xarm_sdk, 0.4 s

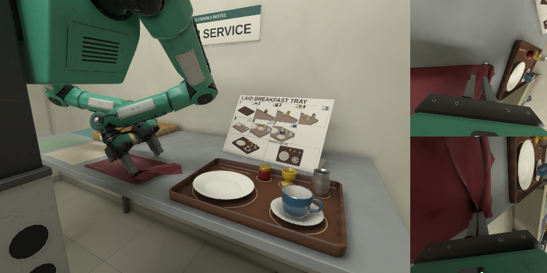R 210 -10 30, -1 -64 -76, -1 -76 64, 2. L 362 10 55, 0 -62 -78, 0 -78 62, 16. Base. Camera -258 -571 335, 84 49 -25, 50 -86 0
right.set_servo_cartesian([210.2, -10.3, 30.0, 139.9, -0.2, -0.9])
right.set_gripper_position(12)
left.set_servo_cartesian([362.0, 9.6, 55.1, 141.5, 0.1, -0.1])
left.set_gripper_position(124)
base.move(0.0, 0.0, 0.0)

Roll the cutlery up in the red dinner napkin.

right.set_servo_cartesian([210.4, -10.9, 30.0, 139.8, -0.2, -0.9])
right.set_gripper_position(0)
left.set_servo_cartesian([362.4, 0.1, 84.5, 150.4, 0.4, -0.1])
left.set_gripper_position(171)
base.move(-0.1, 0.1, 0.0)
